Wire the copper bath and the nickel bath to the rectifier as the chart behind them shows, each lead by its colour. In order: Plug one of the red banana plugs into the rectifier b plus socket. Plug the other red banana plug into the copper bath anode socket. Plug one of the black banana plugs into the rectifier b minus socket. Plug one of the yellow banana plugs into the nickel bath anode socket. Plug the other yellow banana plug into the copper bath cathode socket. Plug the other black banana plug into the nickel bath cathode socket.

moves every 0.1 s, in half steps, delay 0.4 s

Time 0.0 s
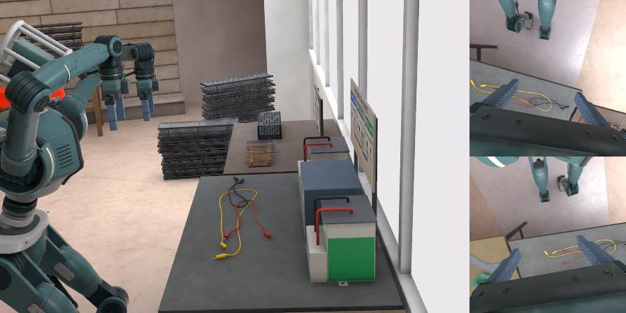C518 R410605672500600500501500600110e372567610 L418624764499600500500500600110e374581822

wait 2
L507502497500502497500
L516504494499504494500
L527508493498508489500
L539510491497510483500
L549514486495514479500
L560514481496516475500
L570514478497520470500
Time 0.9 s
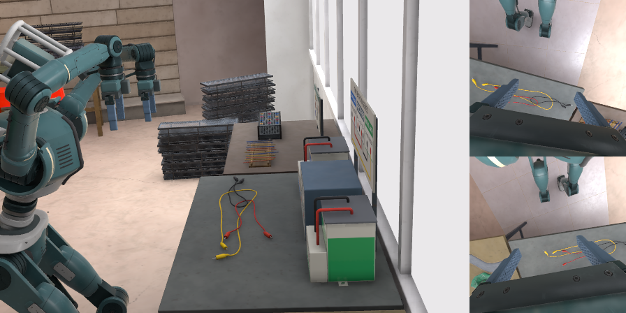C518 R410605673500600500501500600110e372567610 L420624763502600500502500600110e374581822

L577510474497526466500
L584508472498530462500
L590504466499534457500
L595500460501540451500
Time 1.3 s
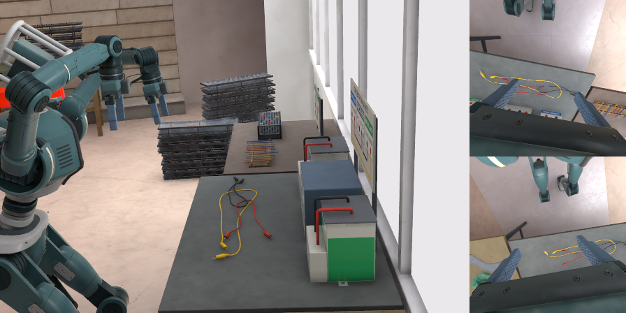C518 R410605673500600500501500600110e372567610 L431627760517598496513502599110e377583822

L595494453503544448500
L590488446506548443500e530530497
L585482440507552439500e531538498
L576476431511556437500e530538497
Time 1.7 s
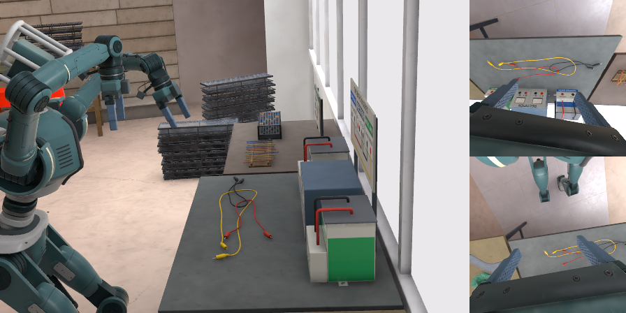C518 R410605673500600500501500600110e372566610 L449629754542590488534496594110e382586821

L562472427514558432500e528538495
L548468426518558430500e525536496
L532466432521554429500e521536498
L520468441523550430500e517534500
